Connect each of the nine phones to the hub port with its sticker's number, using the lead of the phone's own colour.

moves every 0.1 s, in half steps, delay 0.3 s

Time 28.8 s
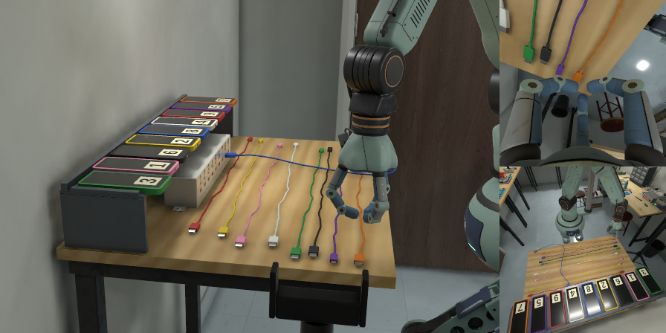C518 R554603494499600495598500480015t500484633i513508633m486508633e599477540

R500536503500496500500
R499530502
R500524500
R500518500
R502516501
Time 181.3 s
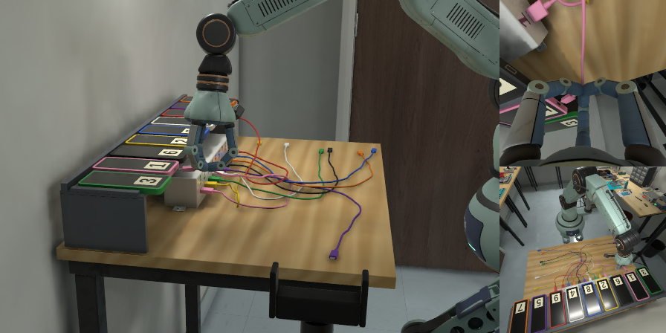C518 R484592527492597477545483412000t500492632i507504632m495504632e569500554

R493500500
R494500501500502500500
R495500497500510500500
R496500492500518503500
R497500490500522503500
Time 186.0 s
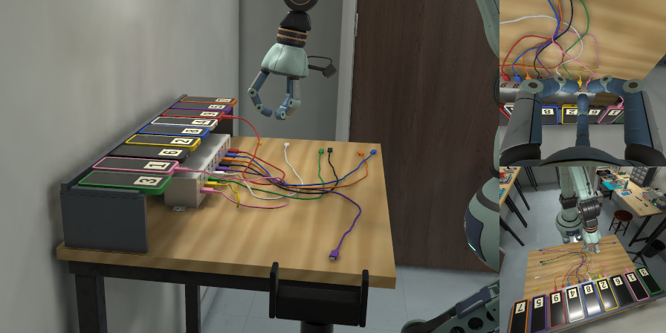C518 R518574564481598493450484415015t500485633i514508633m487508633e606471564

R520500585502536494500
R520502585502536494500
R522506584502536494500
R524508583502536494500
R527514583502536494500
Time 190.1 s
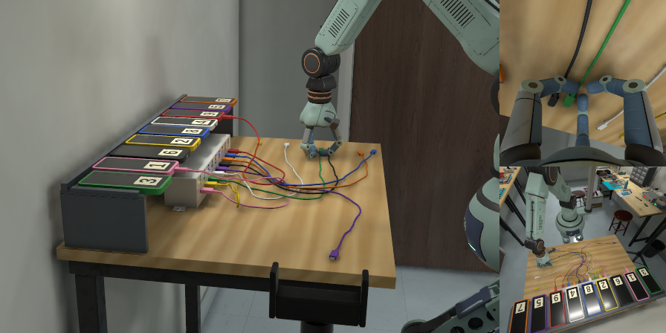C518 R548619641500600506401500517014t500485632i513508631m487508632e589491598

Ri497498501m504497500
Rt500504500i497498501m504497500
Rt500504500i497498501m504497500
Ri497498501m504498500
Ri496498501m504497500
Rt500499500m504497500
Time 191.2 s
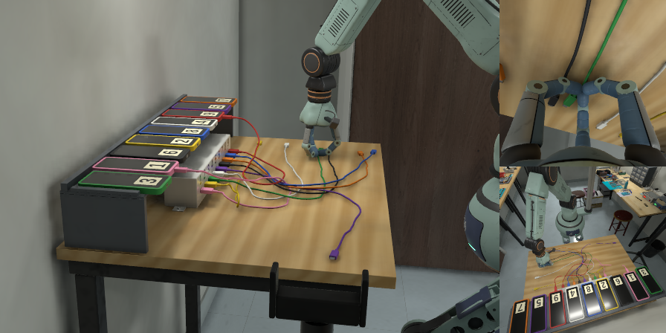C518 R548619641500600506401499517000t500490633i507504633m495503633e589491597

Rt500516487i479488480m520488478
hold
hold
hold
R501500498
R501492498
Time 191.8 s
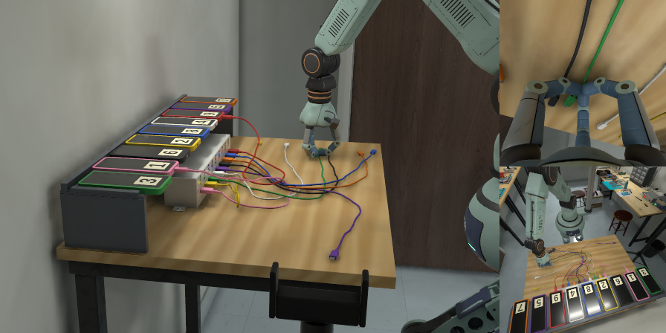C518 R548619641500600506401499517000t500491632i507503632m496503632e589491598

R501484498t500514489i481490482m519488481
R502478501t500511492i485492487m515490486
R502474501
R500472500t500512491i484491486m516490485
R500482500
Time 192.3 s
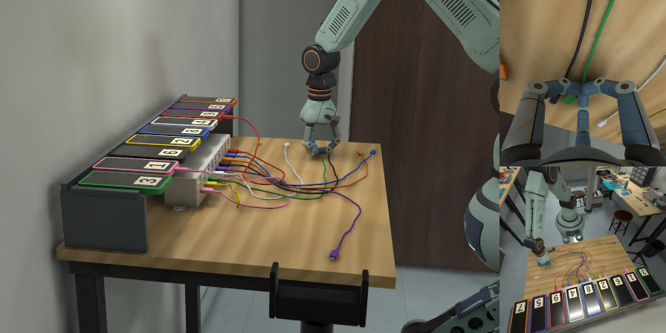C518 R548617641501600506401500517000t500491632i507503632m496503633e589490597

Rt500513491i483491485m517489484
Rt500513490m517489483
Ri482490484
R501498498t500514489i482490483m518489482
R505488493
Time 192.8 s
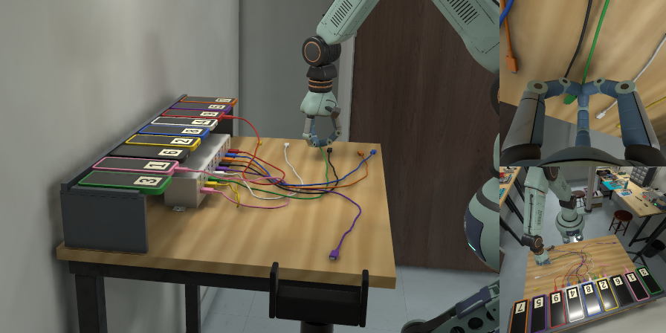C518 R548612641501600506401500517000t500491632i507503632m496503633e591487595

R508476489500498500500i481490482m519488481
R511468481500494500500t500515489
R511462474500488500500t500515488i480489481m519488480
R512456459500482500500m520488479
R512452445500478500500t500516487i480489480
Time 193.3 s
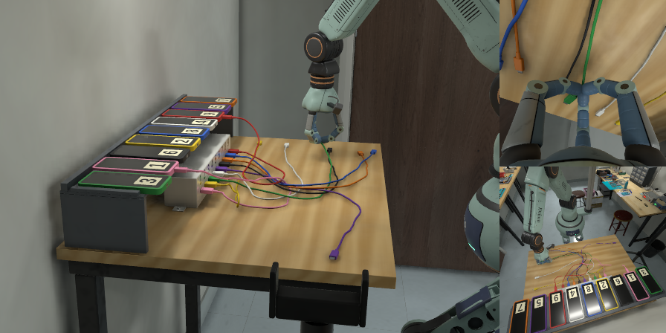C518 R550609640501600506401500515000t500491632i507503632m496503633e593485593

R514450429498474499500i479488480m521487478
R511450415498468499500
R509456408500466500500
R505460406500466500500i479488479
R501466405498464499500
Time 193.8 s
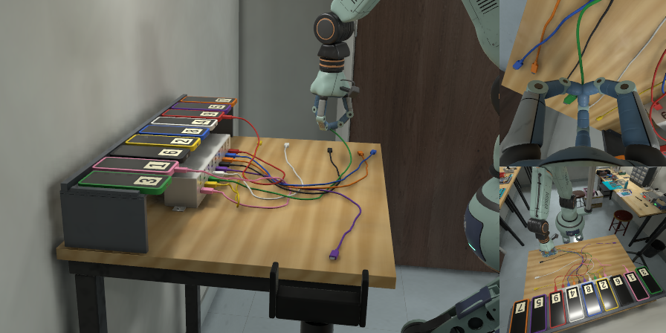C518 R553596625499600506400500495000t500491632i507503633m496504633e602476582

R496472404498464499500
R494476405498464499500
R488480406500464500500
R484486408500462500500
R482490411497464500500
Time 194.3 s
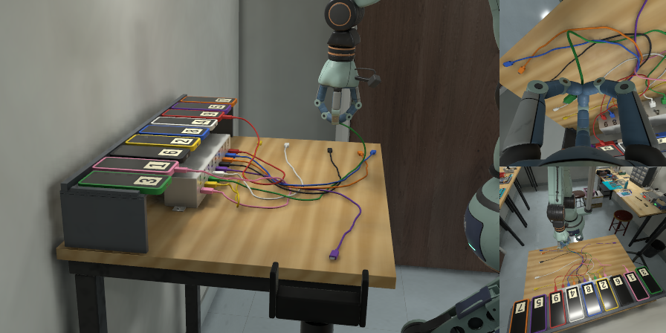C518 R554586599497600506408500462000t500491633i507503633m496503633e615468568

R479494412497464500500
R476496409498464499500
R476496409498464499500
R475496411499464502500
R473498413499464502500
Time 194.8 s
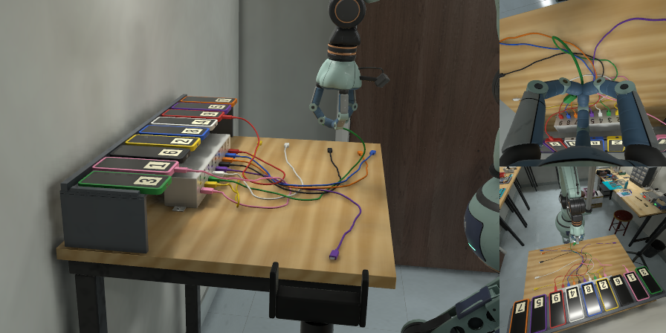C518 R549583573495600505426500432000t500491633i506503633m496503633e620466564

R471498413497464500500
R465500414498464499500
R461502416500464500500
R457502416499464502500
R456502417497464500500
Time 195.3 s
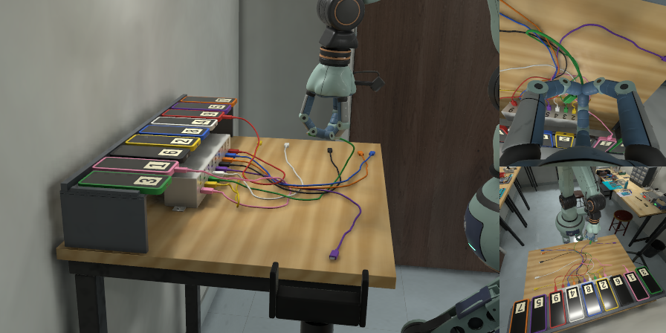C518 R542582549494600503454500411000t500491633i506503633m496503633e616468561

R450504418497464500500
R443508418499464502500
R436510421500464500500
R430510426500464500500
R423512436499466502500
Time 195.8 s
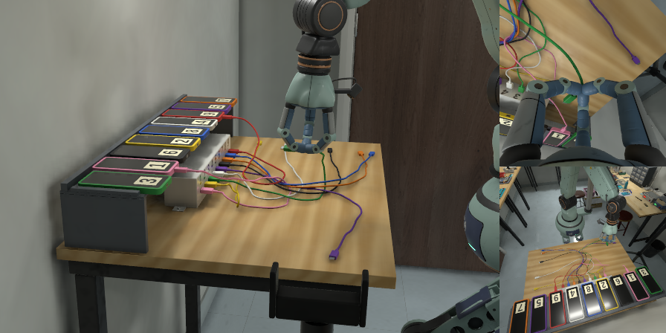C518 R529583525493600501487500401000t500491633i506503633m496503633e603473554

R418514447499468502500
R413518463499470502500
R416520477499474502500
R422516489499480502500
R435514495499488502500
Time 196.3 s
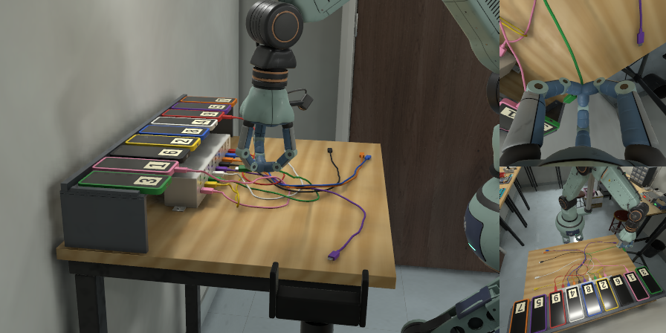C518 R508586507493600500520501402000t500491633i506503633m496503633e585486543

R448512500499494502500
R459510503
R468508504
R475506504
R486504502
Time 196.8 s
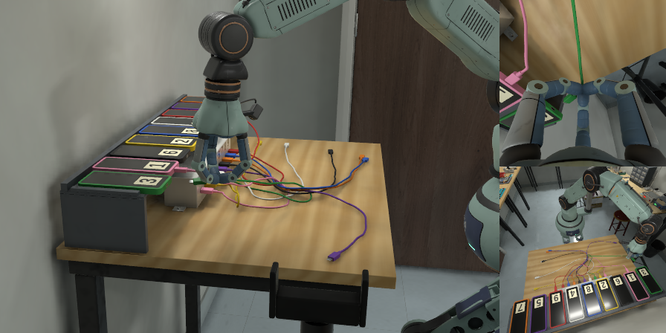C518 R490590505493600498533500406000t500491633i506503633m496503633e571501539

hold
hold
hold
hold
R498500499493500500500
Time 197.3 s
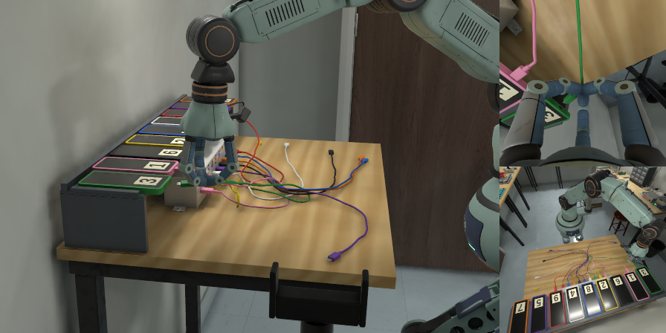C518 R485592506493600498533500406000t500491633i506503633m496503633e568506538

R494500498484498498500
R493498500481498499500
R493498500481498499500
R494500498481496499500
R493500500481498499500
R493500500488500499500
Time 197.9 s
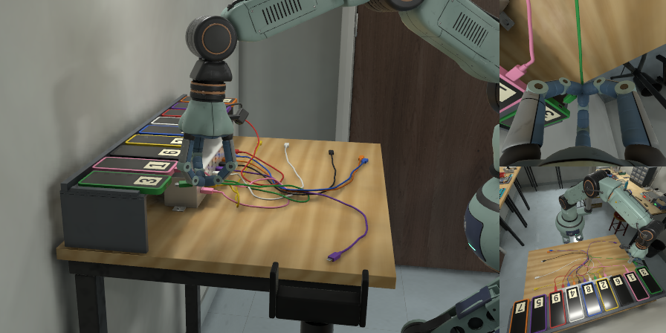C518 R484592505494599489533492406000t500491633i506503633m496503633e567506541

R493500500
R493500500
R493500503
R493500503
R494500501
